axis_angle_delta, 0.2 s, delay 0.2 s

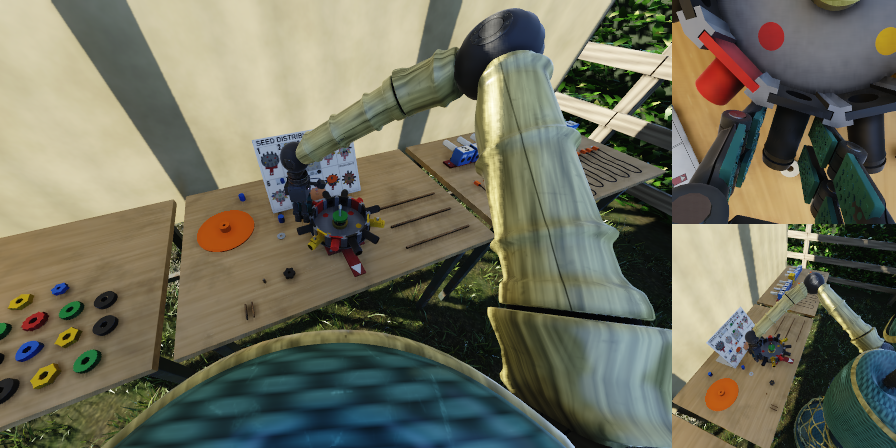R 717 76 906, 0 0 -100, -98 20 0, 40. Base. Head -4 48. Camera 129 -5 1492, 67 -4 -74, -6 -100 0

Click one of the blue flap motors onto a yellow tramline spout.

position: 1.9 3.1 4.7; rotation: 0.01 0.00 1.00 8.6; gripper: 5.0
base: 0.0 0.0 0.0
